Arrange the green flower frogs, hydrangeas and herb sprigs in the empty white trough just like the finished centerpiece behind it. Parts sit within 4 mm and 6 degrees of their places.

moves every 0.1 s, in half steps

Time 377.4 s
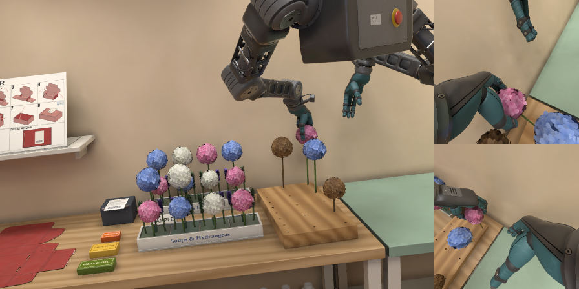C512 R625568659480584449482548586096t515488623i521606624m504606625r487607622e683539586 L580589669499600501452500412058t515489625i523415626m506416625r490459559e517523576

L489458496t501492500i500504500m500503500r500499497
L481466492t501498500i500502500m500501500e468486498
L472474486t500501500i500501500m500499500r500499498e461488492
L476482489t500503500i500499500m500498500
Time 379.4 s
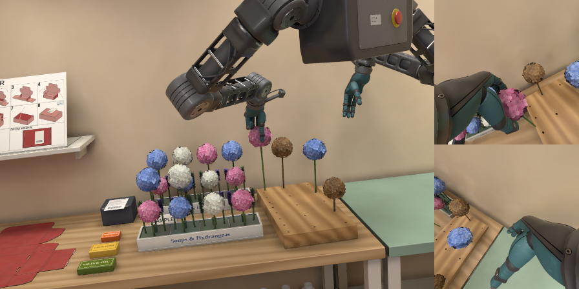C512 R625568659480584449482548586096t515488623i521606624m504606625r487607622e683540586 L529580635499600503517503402064t515494624i524415626m506416625r490459565e480527537

L405502455500464500500
L407502455500464500500e476490438
L407502455500464500500e477486440
L407502455500464500500e479486441
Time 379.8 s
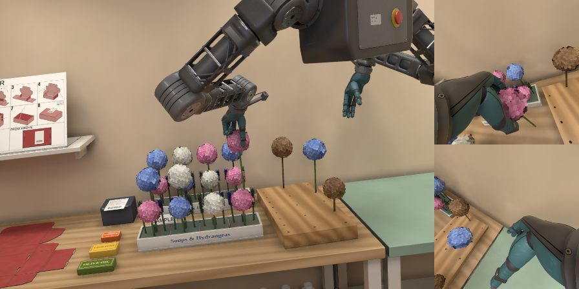C512 R625568659480584449482548586096t515488623i521606624m504606625r487607622e683539586 L508580625499600503543503410065t515495624i524415626m506415625r490459565e474525523

L407504453500464500500e483486442
L408504451500464500500e485484444
L413504454502466500500e487482451
L424506461502470502500
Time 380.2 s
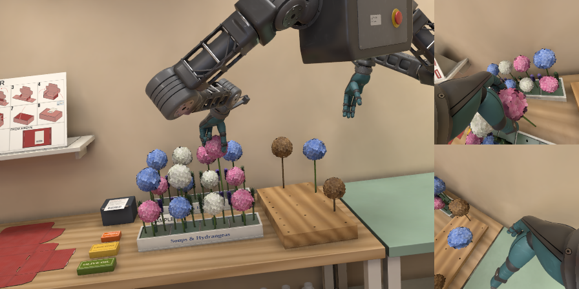C512 R625568659480584449482548586096t515488623i521606624m504606625r487607622e683540586 L491581616499600504563504422065t515495624i524415626m506415625r490459565e471522511

L443512468500478502500
L465522479500486500500
L484518491500492500500
L495510497
